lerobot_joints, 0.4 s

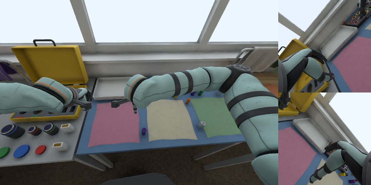R joints 89 43 -71 124 92 -121 141, 455 -40 166, -1 0 -100, 100 -5 -1, 81, tips 13 -10 103, 18 89 104, 3 90 105. L joints 94 73 -82 134 79 -87 114, 464 162 169, 0 0 -100, -100 5 0, 41, tips 13 -13 104, 18 -66 105, 4 -66 105. Torso joints 194. Base. Head -8 38. Camera 176 -11 550, 65 -11 -75, -14 -99 3
{"right_j1.pos": 89.3, "right_j2.pos": 43.2, "right_j3.pos": -70.7, "right_j4.pos": 124.5, "right_j5.pos": 92.4, "right_j6.pos": -121.1, "right_j7.pos": 141.0, "right_grip.pos": 100, "right_thumb_x.pos": 12.6, "right_thumb_y.pos": -10.4, "right_thumb_z.pos": 103.3, "right_index_x.pos": 17.8, "right_index_y.pos": 89.0, "right_index_z.pos": 104.3, "right_middle_x.pos": 3.4, "right_middle_y.pos": 89.6, "right_middle_z.pos": 105.3, "left_j1.pos": 94.1, "left_j2.pos": 72.9, "left_j3.pos": -82.5, "left_j4.pos": 134.4, "left_j5.pos": 78.9, "left_j6.pos": -87.0, "left_j7.pos": 114.3, "left_grip.pos": 51, "left_thumb_x.pos": 13.0, "left_thumb_y.pos": -12.8, "left_thumb_z.pos": 104.1, "left_index_x.pos": 17.7, "left_index_y.pos": -66.3, "left_index_z.pos": 105.1, "left_middle_x.pos": 3.5, "left_middle_y.pos": -66.5, "left_middle_z.pos": 104.8, "t1.pos": 193.6, "forward.pos": 0.0, "left.pos": 0.0, "turn_left.pos": 0.0, "pan.pos": -8.1, "tilt.pos": 38.0}

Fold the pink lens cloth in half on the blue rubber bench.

{"right_j1.pos": 91.9, "right_j2.pos": 43.9, "right_j3.pos": -72.9, "right_j4.pos": 124.8, "right_j5.pos": 92.3, "right_j6.pos": -118.9, "right_j7.pos": 141.5, "right_grip.pos": 100, "right_thumb_x.pos": 12.6, "right_thumb_y.pos": -10.3, "right_thumb_z.pos": 103.3, "right_index_x.pos": 17.8, "right_index_y.pos": 89.0, "right_index_z.pos": 104.3, "right_middle_x.pos": 3.4, "right_middle_y.pos": 89.6, "right_middle_z.pos": 105.3, "left_j1.pos": 92.0, "left_j2.pos": 72.8, "left_j3.pos": -79.6, "left_j4.pos": 134.8, "left_j5.pos": 79.3, "left_j6.pos": -88.8, "left_j7.pos": 114.4, "left_grip.pos": 52, "left_thumb_x.pos": 12.7, "left_thumb_y.pos": -12.3, "left_thumb_z.pos": 104.0, "left_index_x.pos": 17.7, "left_index_y.pos": -66.5, "left_index_z.pos": 105.1, "left_middle_x.pos": 3.5, "left_middle_y.pos": -66.7, "left_middle_z.pos": 104.8, "t1.pos": 187.6, "forward.pos": 0.0, "left.pos": 0.1, "turn_left.pos": 0.0, "pan.pos": -8.2, "tilt.pos": 38.0}
